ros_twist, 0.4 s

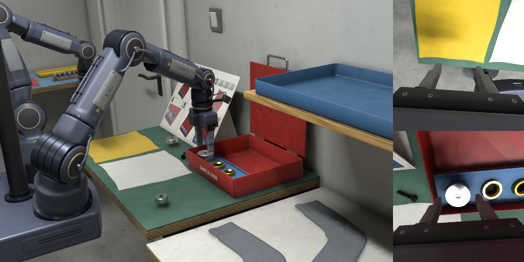R 557 -58 937, 0 0 -100, 0 -100 0, 65. L 305 332 1014, 0 -1 -100, 0 -100 1, 66. Base. Camera -161 -1421 1514, 43 84 -32, 88 -47 -6

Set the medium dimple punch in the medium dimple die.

right_twist: {linear: {x: -0.083, y: -0.086, z: 0.128}, angular: {x: 0.00, y: 0.00, z: 0.00}}
right_gripper: {position: 0.065}
left_twist: {linear: {x: 0.202, y: -0.088, z: -0.057}, angular: {x: 0.02, y: 0.01, z: 0.00}}
left_gripper: {position: 0.070}
cmd_vel: {linear: {x: 0.000, y: 0.000}, angular: {z: 0.000}}
